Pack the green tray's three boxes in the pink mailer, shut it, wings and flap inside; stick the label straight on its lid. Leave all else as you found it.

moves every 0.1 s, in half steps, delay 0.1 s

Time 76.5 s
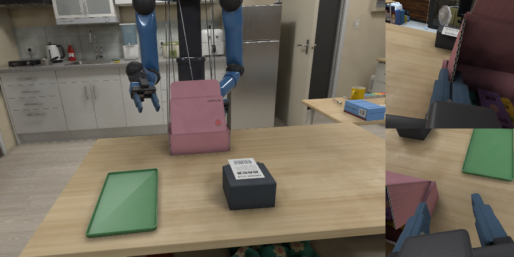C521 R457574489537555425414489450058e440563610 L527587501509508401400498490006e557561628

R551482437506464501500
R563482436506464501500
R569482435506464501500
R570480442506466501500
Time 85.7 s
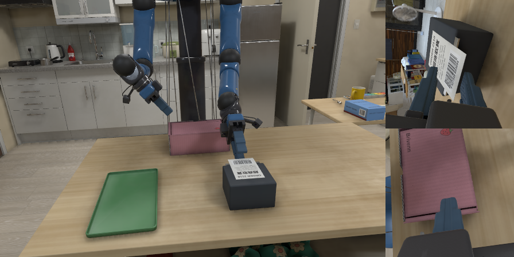C521 R476576483562578506510500400000e440545558 L533593422507547412496588547034e539538548

hold
hold
hold
hold
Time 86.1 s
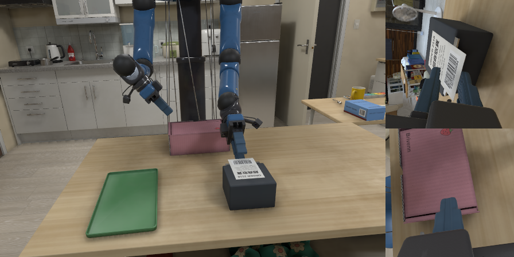C521 R477576483562578506509500400000e440545558 L533594423507548412496588547020e539537548

hold
hold
hold
hold
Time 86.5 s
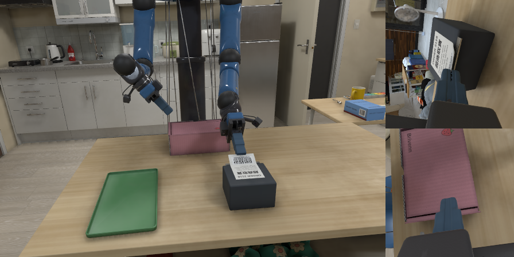C521 R477576484562578506509500400000e440545558 L533592423506546412496589546000e539538549

hold
hold
hold
R499502494
R500502492
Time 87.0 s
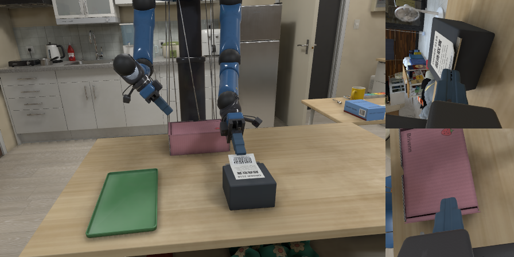C521 R477576484562578506509500400000e440545558 L533592423507546411496589546000e539538549

hold
R501502496
hold
hold
L502496502
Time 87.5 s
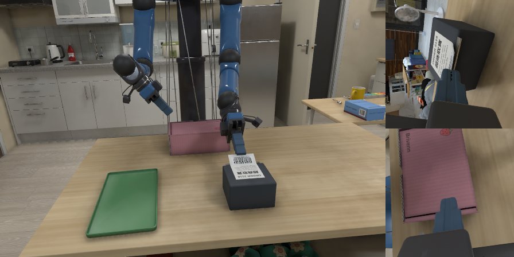C521 R477576483562578506509500400000e440545558 L533592423507546411496589546000e539538549

L502482511
L500468520
L498458528
L497444534498500500500
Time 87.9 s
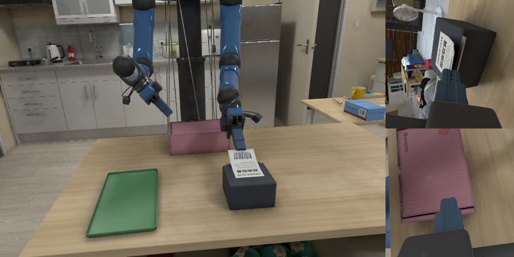C521 R477577482562578506509500400000e440545558 L533588425506547412496588547000e540542554

L495440540496500499500
L490444547494500499500
L482452553492500498500
L469468569492498500500
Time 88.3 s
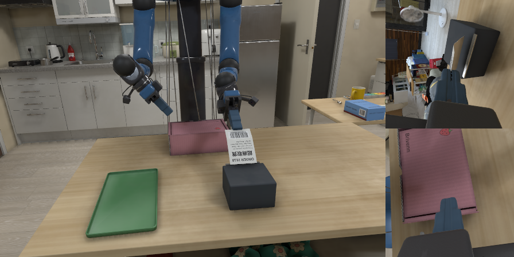C521 R477576483562578506509500400000e440545558 L531575435507545411497590544000e541550565

L457482583490498500500
L450492587488498499500
L448496587488498499500
L448498587488498499500
